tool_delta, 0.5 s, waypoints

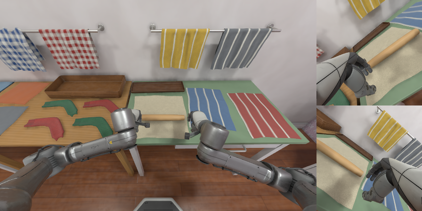R 180 538 375, 0 96 26, 1 -26 96, 41, tips 14 22 134, 25 79 135, 6 79 135, -11 79 131. L -112 549 377, -1 100 2, 0 2 -100, 39, tips 14 -23 134, 25 -78 135, 6 -79 135, -11 -78 131. Base. Head 0 46. Camera 1427, 0 72 70, 100 0 0

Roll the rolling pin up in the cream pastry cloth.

R534494521515500500498t500502501i500498500m500500500r500499500 L501500516500500500501t500500500r500500500 B500500500
